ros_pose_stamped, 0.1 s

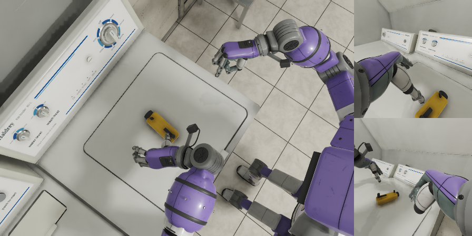R 522 -166 193, 15 60 -79, 82 37 44, 0, tips 21 44 80, 18 48 124, 6 44 74, -10 40 66. L 570 136 152, 51 -19 -84, -49 -86 -11, 95, tips 15 8 124, 21 -102 126, 4 -102 126, -13 -102 122. Camera 462 148 948, 11 -16 -98, -82 -58 0
right_pose: {position: {x: 0.5220, y: -0.1660, z: 0.1930}, orientation: {x: -0.464, y: -0.824, z: -0.313, w: 0.086}}
right_gripper: {position: 0.0000}
right_thumb: {thumb_x: 0.0208, thumb_y: 0.0440, thumb_z: 0.0802}
right_index: {index_x: 0.0177, index_y: 0.0475, index_z: 0.1245}
right_middle: {middle_x: 0.0062, middle_y: 0.0437, middle_z: 0.0744}
right_ring: {ring_x: -0.0096, ring_y: 0.0398, ring_z: 0.0663}
left_pose: {position: {x: 0.5695, y: 0.1360, z: 0.1518}, orientation: {x: 0.923, y: -0.260, z: 0.283, w: 0.021}}
left_gripper: {position: 0.0953}
left_thumb: {thumb_x: 0.0150, thumb_y: 0.0084, thumb_z: 0.1241}
left_index: {index_x: 0.0209, index_y: -0.1018, index_z: 0.1255}
left_middle: {middle_x: 0.0037, middle_y: -0.1019, middle_z: 0.1257}
left_ring: {ring_x: -0.0127, ring_y: -0.1020, ring_z: 0.1221}

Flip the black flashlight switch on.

finished: true
